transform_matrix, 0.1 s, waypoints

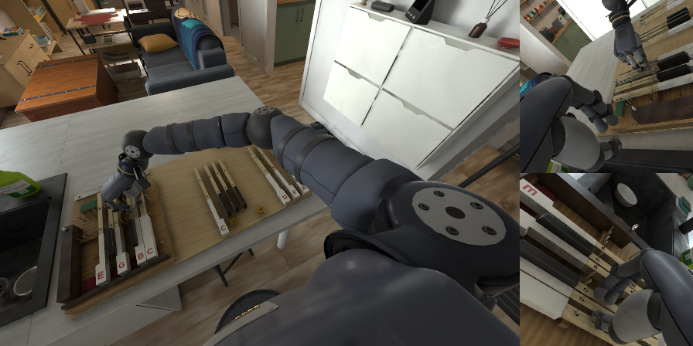R 555 125 984, 3 3 -100, 9 99 4, 12, tips 15 34 124, 24 61 126, 6 61 125, -10 42 56, -22 42 51. L 520 441 1132, 11 -27 -96, -35 89 -29, 14, tips 15 -32 124, 23 -61 125, 6 -61 125, -10 -40 66, -21 -39 59. Base. Camera 112 -41 1500, 51 -34 -79, -55 -83 0
right matrix: -0.995 0.094 0.025 0.555 0.095 0.995 0.034 0.125 -0.022 0.036 -0.999 0.984; gripper: 0.012; thumb: 0.015 0.034 0.124; index: 0.024 0.061 0.126; middle: 0.006 0.061 0.125; ring: -0.010 0.042 0.056; little: -0.022 0.042 0.051
left matrix: -0.932 -0.346 0.106 0.520 -0.361 0.891 -0.275 0.441 0.001 -0.294 -0.956 1.132; gripper: 0.014; thumb: 0.015 -0.032 0.124; index: 0.023 -0.061 0.125; middle: 0.006 -0.061 0.125; ring: -0.010 -0.040 0.066; little: -0.021 -0.039 0.059
base: 0.000 0.000 0.000

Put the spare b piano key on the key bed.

right matrix: -0.995 0.094 0.025 0.555 0.095 0.995 0.034 0.124 -0.021 0.036 -0.999 0.982; gripper: 0.015; thumb: 0.015 0.031 0.125; ring: -0.010 0.041 0.057
left matrix: -0.935 -0.341 0.101 0.520 -0.356 0.895 -0.270 0.441 0.002 -0.288 -0.958 1.132; thumb: 0.015 -0.033 0.124; index: 0.024 -0.061 0.125; middle: 0.006 -0.060 0.125; little: -0.021 -0.039 0.060
base: 0.000 0.000 -0.001
